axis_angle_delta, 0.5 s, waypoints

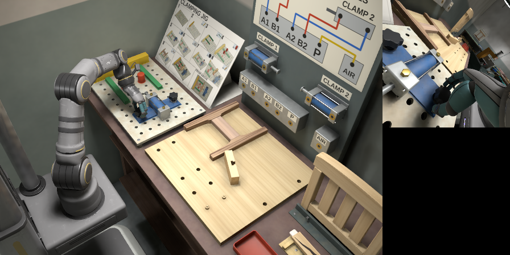R 402 193 69, 0 0 -100, 4 -100 0, 46, tips 12 10 105, 17 68 106, 3 68 105. Base. Camera -52 -812 1078, 40 58 -71, 82 -57 0

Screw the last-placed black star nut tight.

position: 0.0 0.1 0.1; rotation: 0.00 0.00 1.00 56.0; gripper: 4.6; thumb: 0.0 0.0 0.0; index: 0.0 0.0 0.0; middle: 0.0 0.0 0.0
